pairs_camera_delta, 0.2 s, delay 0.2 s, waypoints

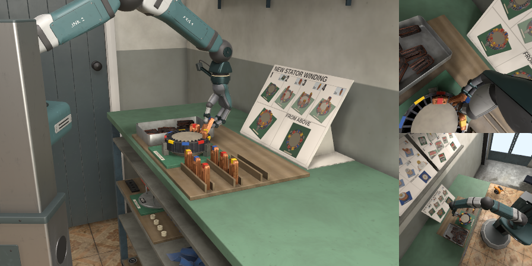R 33 -35 1320, -52 85 -5, 70 45 55, 7, tips 15 35 123, 24 57 124, 6 56 125. Base. Camera 462, -1 -96 -29

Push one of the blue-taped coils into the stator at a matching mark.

position x=-8 y=+4 z=-3 rotation rx=+0.0 ry=+0.0 rz=+0.1 grip=-7 thumb thumb_x=+1 thumb_y=+6 thumb_z=-1 index index_x=-1 index_y=-2 index_z=-1 middle middle_x=-1 middle_y=-2 middle_z=-2 | base forward=+0 left=+0 turn_left=+0.0
